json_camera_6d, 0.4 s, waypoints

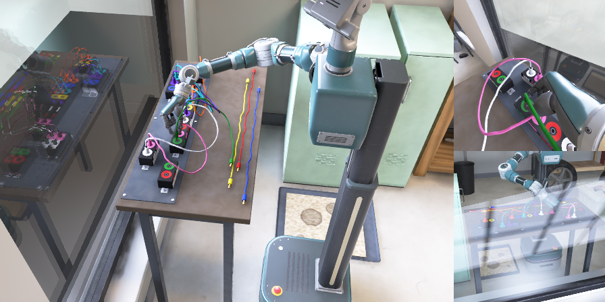R -190 -70 1584, 24 96 13, -94 27 -22, 0, tips 11 37 124, 17 58 126, 7 45 63, -10 43 56, -22 42 51. Base. Camera 1120, 0 -73 -69
{"arm": {"position": [-0.190, -0.070, 1.584], "rotation": [0.247, 0.073, -0.966, -0.938, 0.269, -0.220], "gripper": 0.000, "thumb": [0.011, 0.037, 0.124], "index": [0.017, 0.058, 0.126], "middle": [0.007, 0.045, 0.063], "ring": [-0.010, 0.043, 0.056], "little": [-0.022, 0.042, 0.051]}, "base": [0.000, 0.000, 0.000]}

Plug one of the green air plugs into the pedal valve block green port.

{"arm": {"position": [-0.189, -0.071, 1.583], "rotation": [0.243, 0.093, -0.965, -0.937, 0.279, -0.209], "gripper": 0.000, "thumb": [0.016, 0.051, 0.120], "index": [0.018, 0.043, 0.121], "middle": [0.007, 0.045, 0.063], "ring": [-0.010, 0.043, 0.056], "little": [-0.021, 0.042, 0.051]}, "base": [0.000, 0.000, 0.000]}
